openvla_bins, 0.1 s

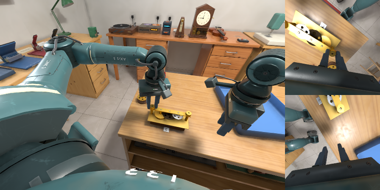R 254 101 370, 0 75 66, 48 -58 66, 34. L 42 44 491, -1 75 66, -99 7 -9, 21. Base. Head 38 42. Camera 448, 0 -75 -67

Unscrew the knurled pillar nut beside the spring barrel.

128 128 128 128 128 128 78 128 128 128 128 98 99 28 128 128 128 128 128
